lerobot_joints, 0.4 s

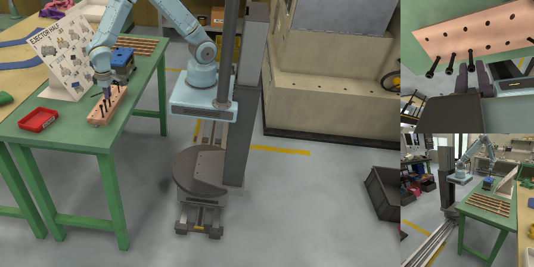R joints -29 34 15 111 -26 43 43, 422 308 910, 0 -1 -100, 0 -100 1, 15. Torso joints 515. Base. Camera -92 1323 1597, 8 -77 -63, -99 -14 4
{"j1.pos": -29.1, "j2.pos": 34.4, "j3.pos": 15.3, "j4.pos": 111.0, "j5.pos": -25.9, "j6.pos": 42.6, "j7.pos": 42.6, "grip.pos": 21, "t1.pos": 515.3, "forward.pos": 0.0, "left.pos": 0.0, "turn_left.pos": 0.0}

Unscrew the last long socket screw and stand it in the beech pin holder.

{"j1.pos": -25.2, "j2.pos": 28.2, "j3.pos": 16.7, "j4.pos": 110.7, "j5.pos": -25.0, "j6.pos": 49.9, "j7.pos": 36.2, "grip.pos": 21, "t1.pos": 515.3, "forward.pos": 0.0, "left.pos": 0.0, "turn_left.pos": 0.0}
